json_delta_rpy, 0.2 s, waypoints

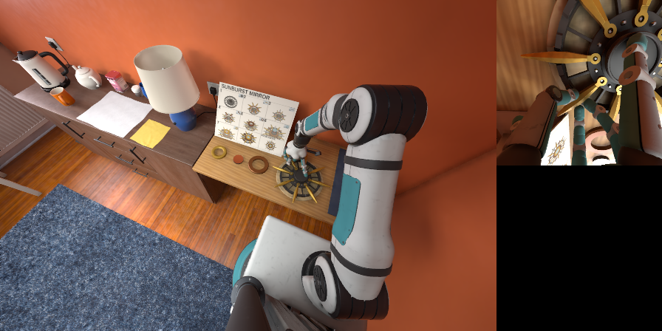R 543 199 41, 1 1 -100, -63 77 0, 16, tips 0 -15 147, 102 -33 138, 9 13 147, -10 14 147, -103 -34 137. Base. Camera 4 215 830, 46 20 -87, 40 -91 0

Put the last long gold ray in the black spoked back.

{"arm": {"position": {"x": 0.1, "y": 0.0, "z": 0.0}, "rotation": {"roll": 0.1, "pitch": 0.0, "yaw": 0.0}, "grip": 0.11, "thumb": {"thumb_x": 0.0, "thumb_y": -1.0, "thumb_z": 0.0}, "index": {"index_x": 0.7, "index_y": -0.1, "index_z": -0.3}, "middle": {"middle_x": 0.5, "middle_y": 1.0, "middle_z": 0.1}, "ring": {"ring_x": 0.0, "ring_y": 1.0, "ring_z": 0.1}, "little": {"little_x": 0.7, "little_y": 0.2, "little_z": 0.0}}, "base": {"forward": -0.1, "left": 0.0, "turn_left": 0.0}}
